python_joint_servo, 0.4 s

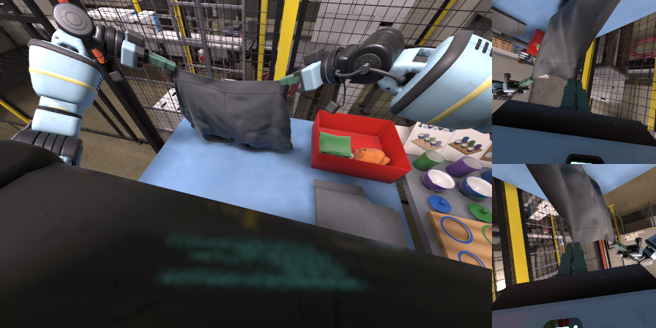R joints 102 29 -85 93 -96 37 8, 573 25 380, 44 73 -53, -86 51 -2, 3. L joints 63 48 -12 76 95 -87 133, 574 383 380, 46 -72 -52, 85 53 2, 3. Torso joints 505. Base. Head 14 54. Camera 100 18 620, 56 14 -81, 25 -97 0
right.servo_j([1.784, 0.510, -1.489, 1.625, -1.675, 0.654, 0.139])
right.gripper.move(0.003)
left.servo_j([1.104, 0.841, -0.218, 1.323, 1.666, -1.511, 2.316])
left.gripper.move(0.003)
torso.move(0.505)
base.move(0.000, 0.000, 0.000)
head.move(0.251, 0.951)

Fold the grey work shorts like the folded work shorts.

right.servo_j([1.775, 0.568, -1.544, 1.792, -1.717, 0.666, 0.208])
right.gripper.move(0.005)
left.servo_j([0.910, 0.948, -0.172, 1.499, 1.758, -1.507, 2.320])
left.gripper.move(0.006)
